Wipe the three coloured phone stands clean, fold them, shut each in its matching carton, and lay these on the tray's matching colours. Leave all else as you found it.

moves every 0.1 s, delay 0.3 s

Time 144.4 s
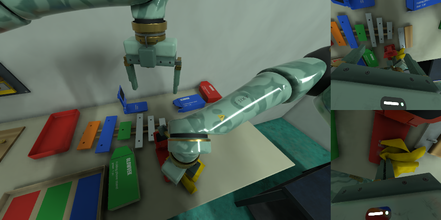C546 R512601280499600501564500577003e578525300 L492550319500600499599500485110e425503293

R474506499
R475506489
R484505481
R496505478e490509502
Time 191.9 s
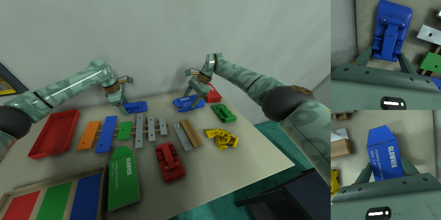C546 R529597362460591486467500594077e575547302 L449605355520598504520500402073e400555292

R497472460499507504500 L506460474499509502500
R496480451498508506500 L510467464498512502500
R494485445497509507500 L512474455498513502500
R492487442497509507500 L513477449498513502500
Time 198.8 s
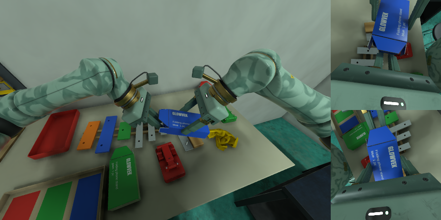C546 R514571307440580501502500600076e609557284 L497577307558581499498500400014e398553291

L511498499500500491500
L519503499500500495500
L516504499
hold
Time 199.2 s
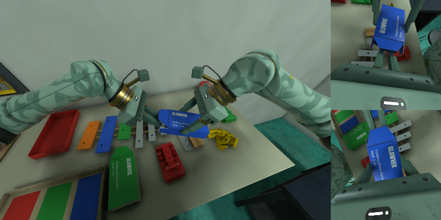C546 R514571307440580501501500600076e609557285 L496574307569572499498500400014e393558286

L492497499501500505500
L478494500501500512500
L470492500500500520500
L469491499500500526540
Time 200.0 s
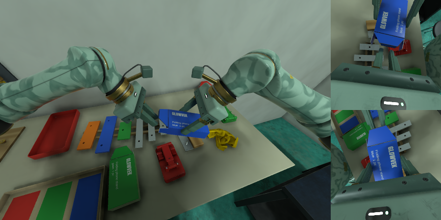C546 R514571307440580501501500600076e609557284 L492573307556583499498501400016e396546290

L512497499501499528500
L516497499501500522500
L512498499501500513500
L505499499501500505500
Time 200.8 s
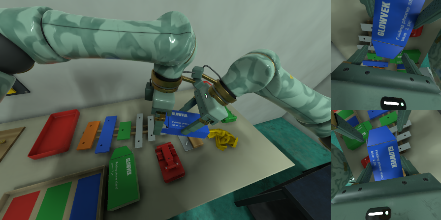C546 R514571307440580501501500600076e609557284 L494570307482598501498501400094e432513299

L501505500500500499497
L501511500500500498500
L501514501499499498497
L502513501499499498500
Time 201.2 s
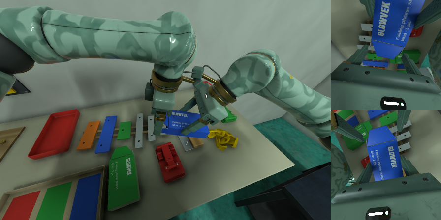C546 R514571307440580501501500600076e609557284 L494570307482598501498501400094e432513299

L501508500500500498497
hold
L500499499500500500497
hold
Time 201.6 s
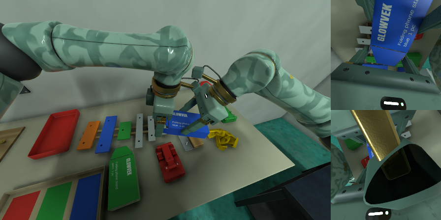C546 R514571307440580501501500600076e609557284 L495576308485599500499500400088e431518300

L500500499500500500497
hold
L500500499500500500497
hold
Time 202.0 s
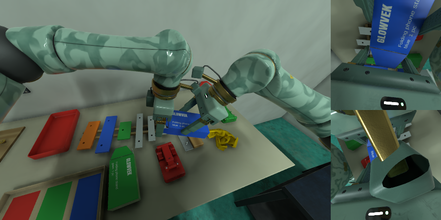C546 R514571307440580501501500600076e609557284 L495577308485599500499500400082e431518300

L500499500500500500497
hold
L499499499501500500497
L500500499
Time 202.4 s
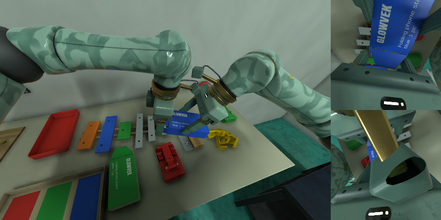C546 R514571307440580501501500600076e609557284 L495577308485599500499500400076e431518300

L500500499500500500497
hold
L500499500500500500497
hold
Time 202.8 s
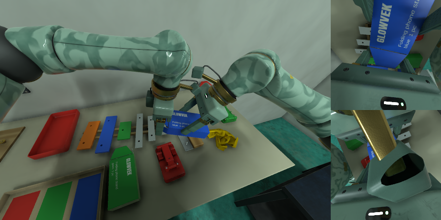C546 R514571307440580501501500600076e609557284 L495577308485599501499501400070e431518300

L500499499500500500497
hold
L500500499500500500497
hold
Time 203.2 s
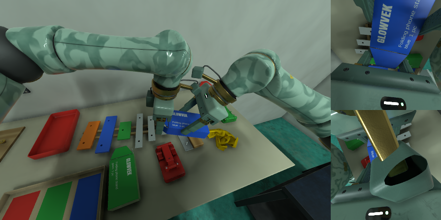C546 R514571307440580501501500600076e609557284 L495577308485599501499500400064e431518300

L500500500500500500497
hold
L500499500500500500497
hold
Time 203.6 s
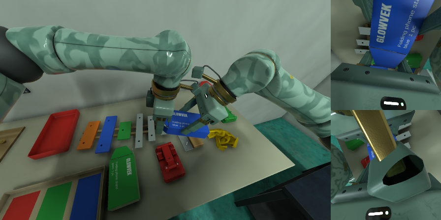C546 R514571307440580501502500600076e609557284 L495577308485599500499500400058e431518300

L500500499500499500497
Le500504501
hold
L499500500500500500497
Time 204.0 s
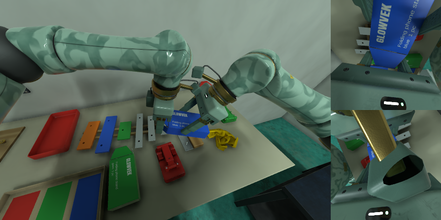C546 R514571308440580501502500600076e609557284 L495577308485599500499500400057e431518300

hold
L500500500500500500497
L500499500500500500497
L501500500
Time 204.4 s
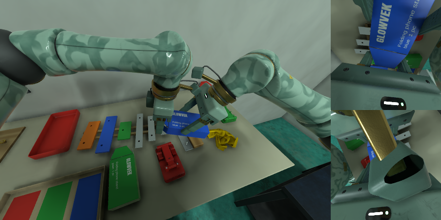C546 R514571308440580501502500600076e609557284 L495577308486599500499500400057e430520301

L501504500500500496500
L502508500500500490500
L504508500500500485497
L507506500500500481500
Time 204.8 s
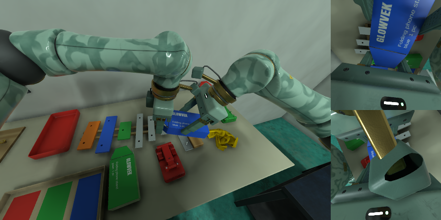C546 R514572308440580502502500600076e609557284 L495577308486599500499500400056e430520301

L510504499500500477497
L511501499500500475500
L511499500500500477497
L510498500499500480500
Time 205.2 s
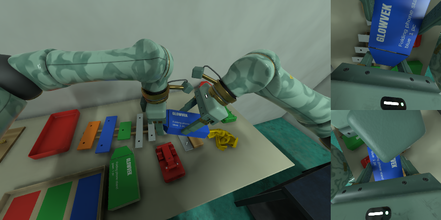C546 R514571308440580501502500600076e609557284 L497580308511599500499501400056e421530301

L507498499499500488497
hold
L504500499500500499497
L505504500500500499497
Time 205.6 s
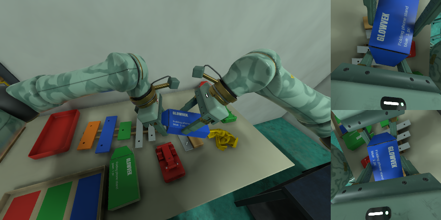C546 R515571308440580501502500600076e609557284 L501581308541591500499500400055e409545298

L504506500500500504497
L503506499500500510497
L501503499500499516500
L498501499500499520497
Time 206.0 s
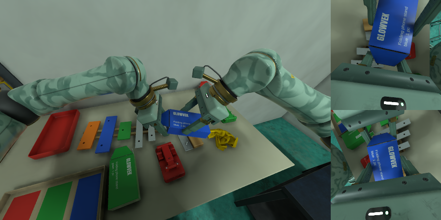C546 R515571308441581502502499600076e609557284 L502582308542591500499501400054e408548297

L497500500500500520497
L498499500500500518497
L499499500501499511497
L501498500501499504500
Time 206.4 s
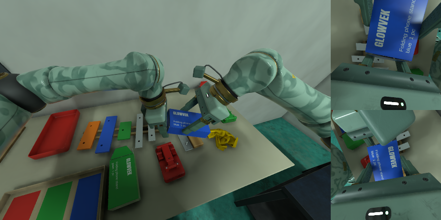C546 R515571308440580502501499600076e610557284 L501584308523597500499500400053e416539301

L501499500500499501497
hold
L502499500501499500497
hold
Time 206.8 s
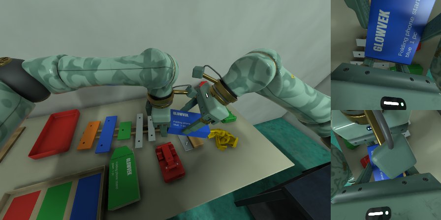C546 R515571308441581502502499600076e609557284 L500584308507600500498500400046e424532302

L502498500500499500497
hold
L502499500500500501497
hold
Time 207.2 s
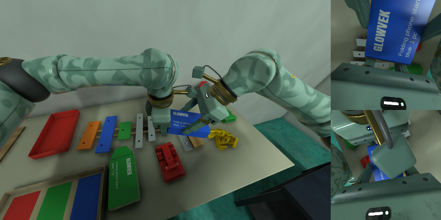C546 R515571308441581502502499600076e609557284 L500584308507600500499500400042e424532302

L502498500500499500497
hold
R500499499500500500500 L500500499500500500497
L500500499500500500497
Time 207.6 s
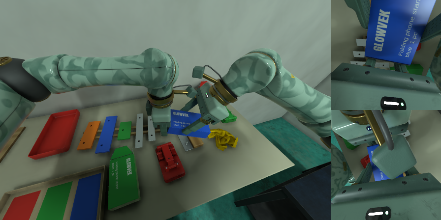C546 R515571308441581502502499600076e609557284 L500584308506600500498500400041e424532302

L500499500500500501497
L500499500
L500499500500500500497
hold
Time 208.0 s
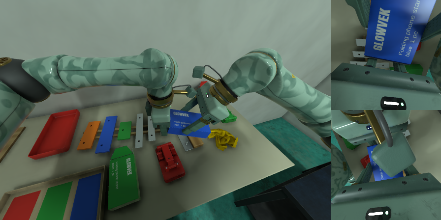C546 R515571308441581502502499600076e609557284 L499584308507600500499500400035e424532302

L500499499500500500497
hold
L500499500500500500497
L500499500
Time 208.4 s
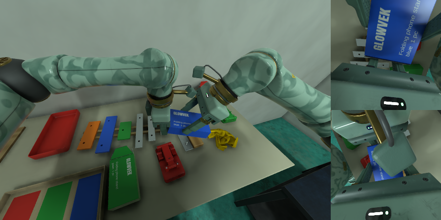C546 R515571308441581502503499600076e610557284 L499584308507600500498500400030e424532302

L500499500501499501497
hold
L501499500500500500497
hold
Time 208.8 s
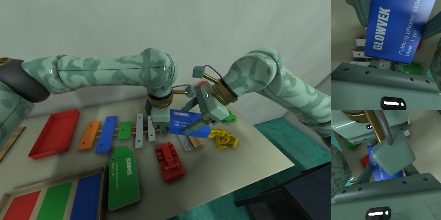C546 R515571308441581502503499600076e610557284 L499584308507600499498500400024e423532302

L500499500500500500497
L499493500500500498500
L498484501501500495497
L497480501501500491500
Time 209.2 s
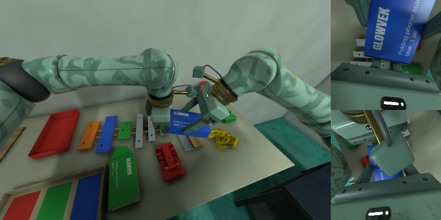C546 R515571308441581502503499600076e610557284 L499584308507600500498500400019e424532302

L497481501500500487497
L499485500500500482500
L501488499499500477497
L503489499499500475500
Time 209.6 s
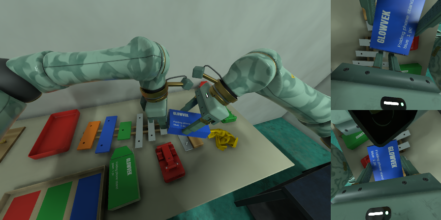C546 R515571308441581502502499600076e609557284 L499579308514599501498501400016e419531301

L504490500500500477500
L507495500500500485500
L511499499500501493500
L510500498
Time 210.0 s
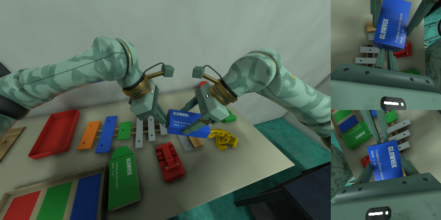C546 R515571308441581502502499600076e610557284 L500572308549587500498501400010e406542296

L506501498500500500503
L504502498500500500503
L504502498499500500497
hold
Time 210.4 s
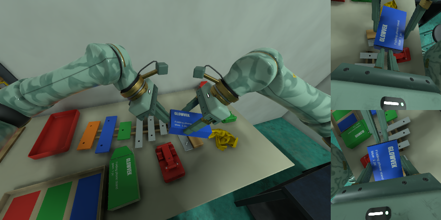C546 R516571308442582502503500600076e610556284 L502571309557582500498501400011e403548295

hold
L504501498500500499500
hold
hold
L506501498500500500503
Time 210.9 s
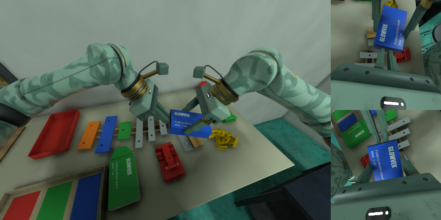C546 R516571308442582502503500600076e610556284 L502571309556583500498501400010e403548295

L507502498500500500503
L507502498499500499496
hold
hold
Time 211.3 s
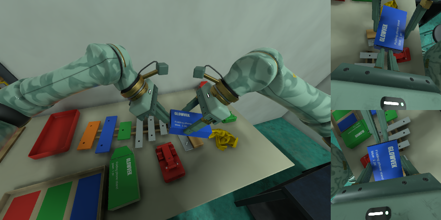C546 R516571308442582502503500600076e610556284 L502571309556583500498501400013e403548295

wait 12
L505501498500501500500
L497500498500501501500
L489500498500500504540
L483501499500500513540
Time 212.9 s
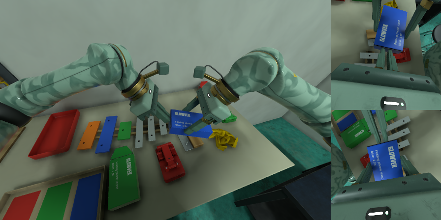C546 R516571308443582502503500600076e610556284 L502571309557582500499501400007e404548295

L482501499500500522540
L486501499501499523534
L489501500501499519500
L493500500500500511500
